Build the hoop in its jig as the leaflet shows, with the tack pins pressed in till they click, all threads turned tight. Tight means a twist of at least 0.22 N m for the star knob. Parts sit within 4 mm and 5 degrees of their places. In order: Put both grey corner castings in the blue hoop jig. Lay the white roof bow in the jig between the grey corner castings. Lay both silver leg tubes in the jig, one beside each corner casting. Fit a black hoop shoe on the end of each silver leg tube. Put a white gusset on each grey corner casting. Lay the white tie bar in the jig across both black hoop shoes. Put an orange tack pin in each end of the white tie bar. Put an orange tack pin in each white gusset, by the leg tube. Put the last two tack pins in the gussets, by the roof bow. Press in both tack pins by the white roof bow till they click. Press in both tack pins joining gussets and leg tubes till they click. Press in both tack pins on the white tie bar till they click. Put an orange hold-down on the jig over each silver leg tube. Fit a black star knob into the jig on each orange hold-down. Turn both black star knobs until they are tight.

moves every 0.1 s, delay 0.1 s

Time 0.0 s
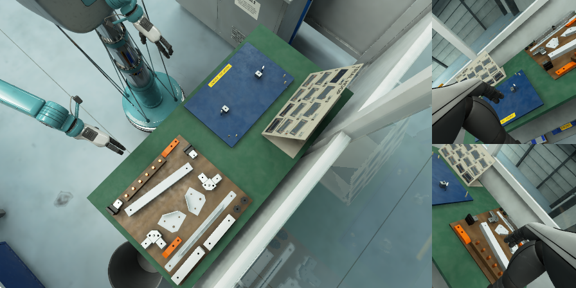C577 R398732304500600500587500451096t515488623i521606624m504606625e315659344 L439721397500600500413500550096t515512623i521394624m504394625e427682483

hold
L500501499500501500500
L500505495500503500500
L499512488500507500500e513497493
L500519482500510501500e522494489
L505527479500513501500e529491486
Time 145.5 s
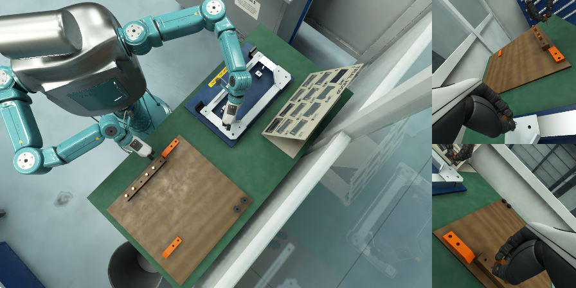C577 R426765302500600500578500438006t515534624i521556625m504555625e341716283 L513764336500600500521500598004t515463625i521445625m504443626e496708425

L509500504
hold
L500500500
hold
B500501501
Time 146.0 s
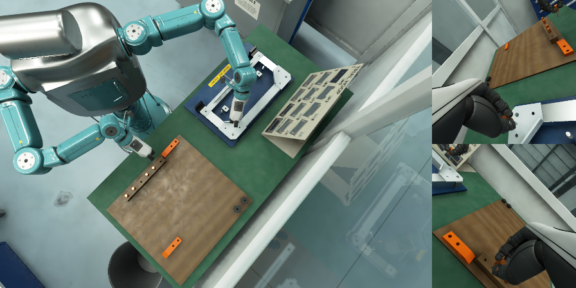C577 R426765301500600500578500438006t515534624i521556625m504555625e341716283 L518764338500600500515500599004t515463625i521445625m504443626e495708426

B500504508
B500510521
B500518537
B500524550
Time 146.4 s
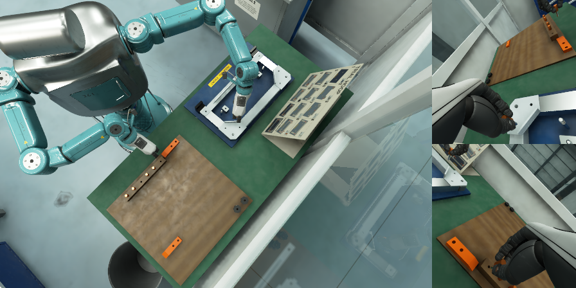C577 R433765305500600500581500441006t515534624i521556625m504555625e346716284 L523764346501600500510500599004t515463625i521445625m504443626e496708431

B499529559
B499532565
B499533569
B499532568
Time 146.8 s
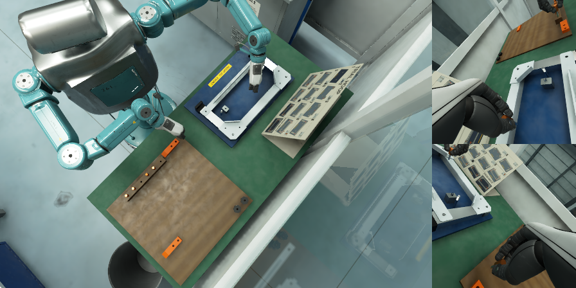C577 R460765326500600500591500458006t515534624i521556625m504555625e377716288 L541764383501600500491500600004t515463625i521445625m504443626e499708459

B499531564
B499527556
Li500504499 B499522546
B500515533
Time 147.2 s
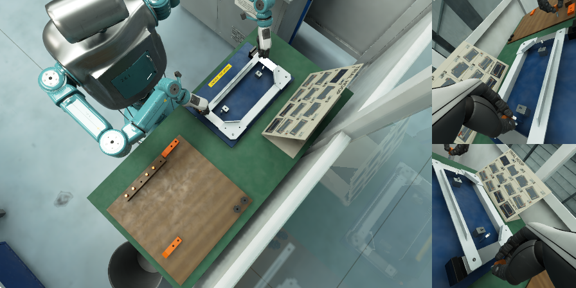C577 R485765354500600500597500477006t515534624i521556625m504555625e415716301 L552764427500600500471501596004t515463625i521445626m504443626e494708496

B500508518
hold
hold
hold
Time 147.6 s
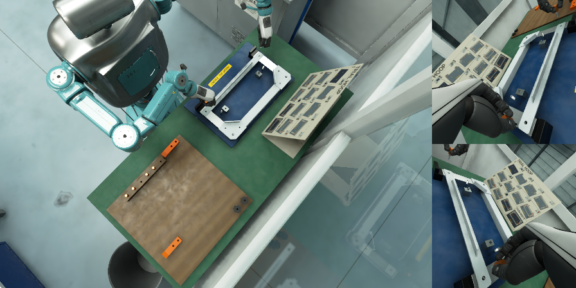C577 R488765359500600500598500480006t515534624i521556625m504555625e420716304 L553764433500600500468500595004t515463625i521445626m504443626e492708501

hold
hold
R498504497 L500504496
R497509493500501500500 L500510491500501500500
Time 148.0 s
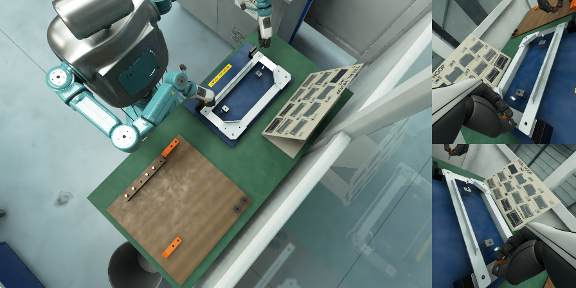C577 R487765358500600500598500480006t515534624i521556625m504555625e419717303 L553765433501600500468500595004t515463625i521445626m504443626e493708501

R498516494 L500517492
R499520497 L500521495
R499517499 L500518498
R499512500 L500512500
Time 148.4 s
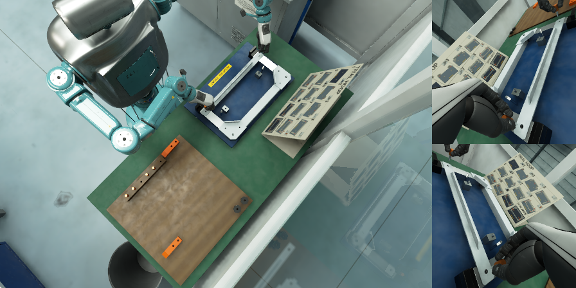C577 R487772356500600500598500479006t515534624i521556625m504555625e418720302 L553772430500600500469500595004t515463625i521445626m504443626e494708499

R500506500 L500506500
L500502500
hold
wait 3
L499499499
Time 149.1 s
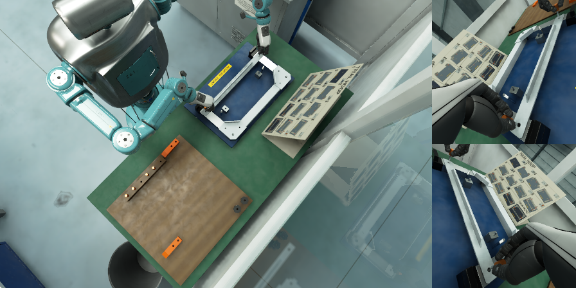C577 R487774356500600500598500479006t515534624i521556625m504555625e418722303 L553774430500600500469500595004t515463625i521445626m504443626e495709499

hold
hold
hold
R499503499 L501503500500500501500
R499506499 L501507500
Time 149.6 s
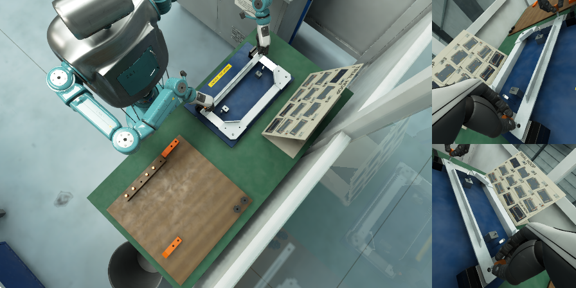C577 R487774356500600500598500479006t515534624i521556625m504555625e418722303 L552774430501600500469500595004t515463625i521445626m504443626e495709499

R500509499 L501510500
R500510499 L500510500
R499510500 L500509500
R500508500 L500508500
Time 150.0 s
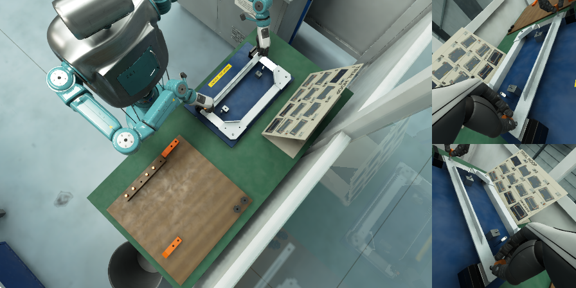C577 R487777356500600500598500480006t515534624i521556625m504555625e417724303 L553777430500600500469500595004t515463625i521445626m504443626e496709498

L500505500
R500503500i499497499m500496499
Rt499505499
hold
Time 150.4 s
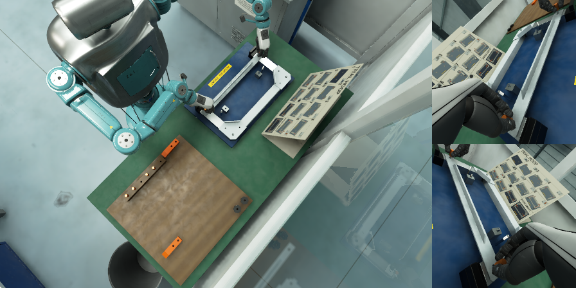C577 R487779356500600500598500480005t515534624i521555625m504554625e417725303 L553779430500600500469500595004t515463625i521445626m504443626e496709497

hold
R501502500t499506498
R502502500
R501502501 Lm500506497
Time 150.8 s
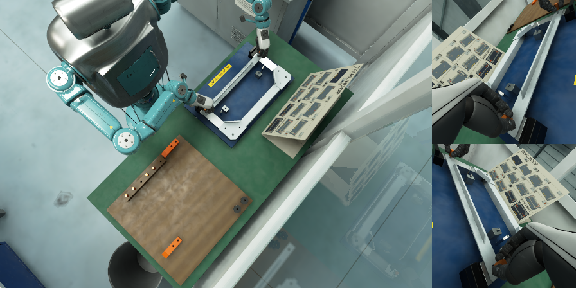C577 R487779356500600500598500479005t515534624i521555625m504554625e417725303 L553779430500600500469500595004t515463625i521445626m504443626e496709497

hold
R498502501
R497502501
R498501500t500504499i500499499m501498499
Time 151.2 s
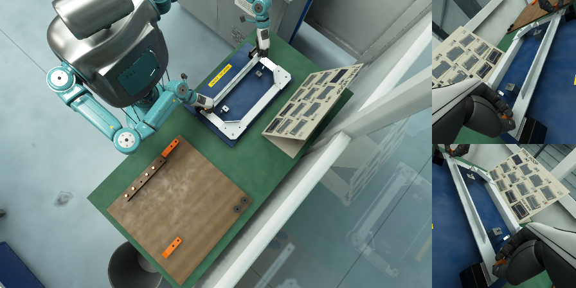C577 R487779356500600500598500479005t515534624i521555625m504554625e417725303 L553779430500600500469500595004t515463625i521445626m503444625e496709497

R499501499
R500501498t500505499i500498499
hold
R501501499
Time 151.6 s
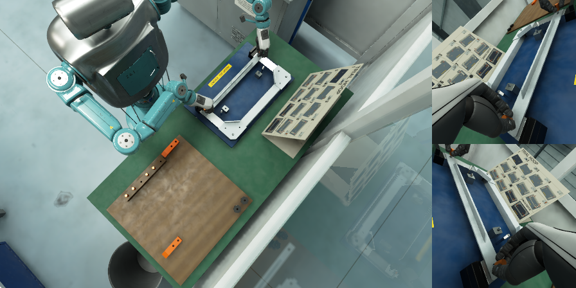C577 R486779356500600500598500480006t515534624i521556625m505554625e417725303 L553779430500600500469500595004t515463625i521445626m503444625e496709497

R502501499m500497498
R502500500e502496501
R502500501
R500500501t499504499i500499500m500497499
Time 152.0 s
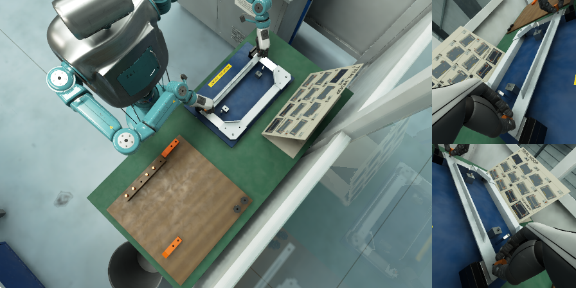C577 R487779356500600500598500479006t515534624i521555625m504554625e417725303 L553779430500600500469500595004t515463625i521445626m503444625e496709497

hold
R499500500
Ri500498499
hold
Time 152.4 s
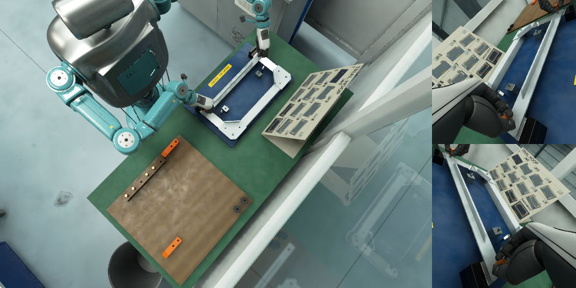C577 R487779356500600500598500479006t515534624i521556625m504554625e417725303 L553779430500600500469500595004t515463625i521445626m503444625e496709497

hold
Rt500502499i500499500m500499499 Lt500496499i500502499m501503499
Rt500501500i500500501m500501500 Lt500499500i500501500m500501500
Rt500499500i500501500 Lt500501500i500499500m500499500
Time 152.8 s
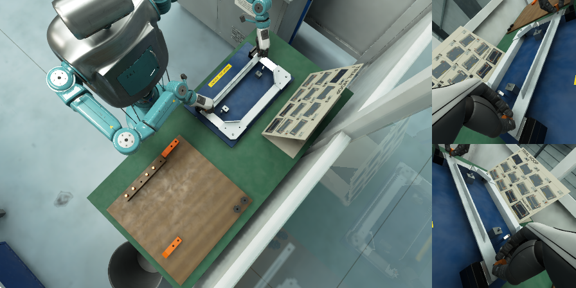C577 R487779356500600500598500479006t515534624i521556625m504554625e417725303 L553779430500600500469500595004t515463625i521445626m503444626e496709497

Rt500498500i500502500m500502500 Lt500501500i500498500m500498500
Rt500497500i500503500m500502500 Lt500502500i500497500m500497500
Rt500497500i500503500m500503500 Lt500503500i500497500m500497500
Rt500494500i500507500m500509500 Lt500508499i500491499m500492499
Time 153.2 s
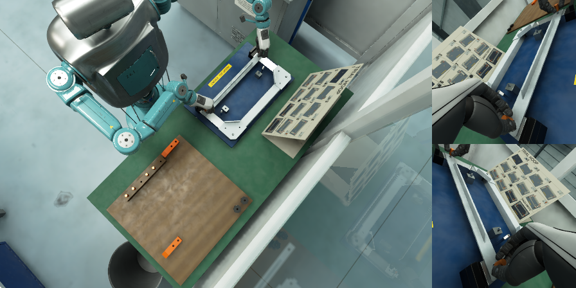C577 R487779356500600500598500479010t515532624i521558625m504556625e417725303 L553779430500600500469500595008t515465625i521443626m503442626e496709497

Rt500496500i500507500 Lt500506499
Rt500498500 Li500494500
Lm501499500
R500497500m500501500 L500497500
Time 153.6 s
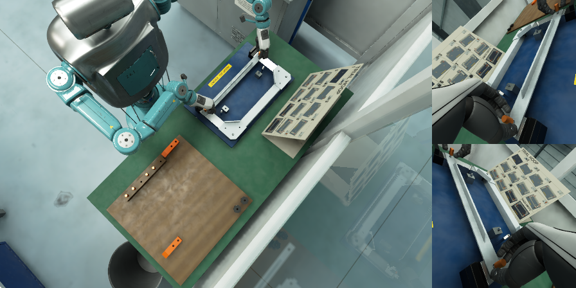C577 R487779356500600500598500479023t515527624i521565625m504565625e417725303 L553779430500600500469500595022t515472624i521435625m503434625e496709497

R500492500 L500491500
R501485500t500499500i500501500m500501500 L499485498500501500500t500501500i500499500m500499500
R505479499m500501500 L496480494500502500500
R514481497501499501500 L491481485500504500500
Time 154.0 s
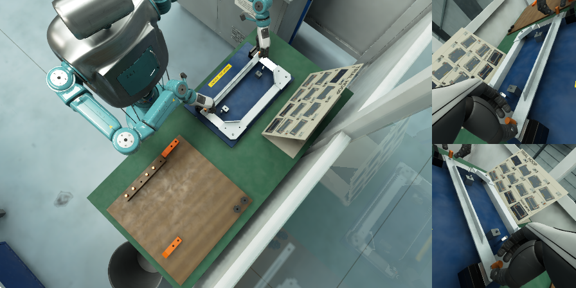C577 R487775356500600500598500479024t515527624i521566625m504566625e418722303 L552775429500600500470500595024t515472624i521434626m504434625e496709498

R525489494500498501500 L484489474500507500500
R537496492500497500500 L478497464501509500500
R546499490500496499500e516495518 L474500458500510500500
R548499489500496499500 L472500455500511500500
